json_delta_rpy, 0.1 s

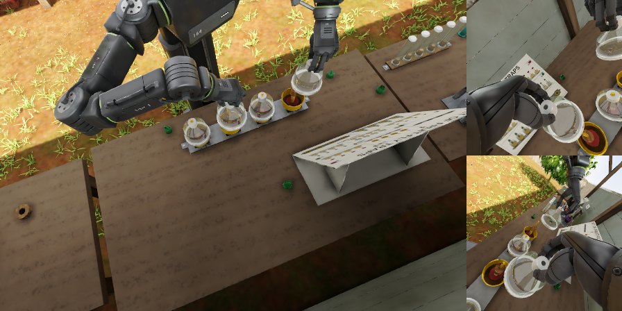R 408 -164 258, -8 3 -100, 34 94 0, 20, tips 12 21 104, 20 54 105, 5 54 105, -8 36 47, -18 35 43. L 482 81 268, -5 -7 -100, -81 59 0, 21, tips 12 -21 104, 20 -55 106, 5 -55 105, -8 -35 47, -18 -35 43. Base. Camera 749 -383 841, -33 19 -92, 65 75 -8

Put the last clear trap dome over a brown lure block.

{"right": {"position": {"x": -9.2, "y": 3.8, "z": 0.6}, "rotation": {"roll": 0.0, "pitch": 0.0, "yaw": 2.8}, "grip": 0.07}, "left": {"position": {"x": -8.3, "y": 1.7, "z": -0.9}, "rotation": {"roll": 0.0, "pitch": 0.0, "yaw": 0.2}, "grip": 0.08}}
